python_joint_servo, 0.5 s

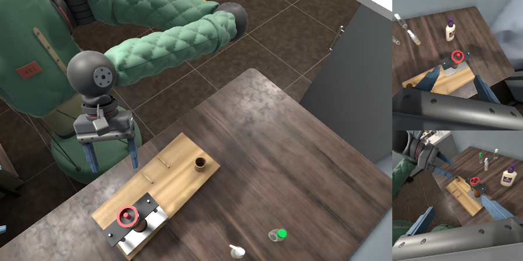R joints 57 74 -24 130 -64 66 1, 573 -281 1099, 34 75 -57, 85 -50 -17, 110. L joints 92 29 -67 120 -104 86 47, 668 -75 1052, 44 -39 -81, -66 -75 0, 80. Torso joints 463. Camera 944 -103 1614, -31 34 -89, 74 67 0
right.servo_j([0.994, 1.298, -0.416, 2.266, -1.119, 1.160, 0.023])
right.gripper.move(0.110)
left.servo_j([1.610, 0.511, -1.166, 2.088, -1.811, 1.501, 0.829])
left.gripper.move(0.080)
torso.move(0.463)

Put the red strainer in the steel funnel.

finish()
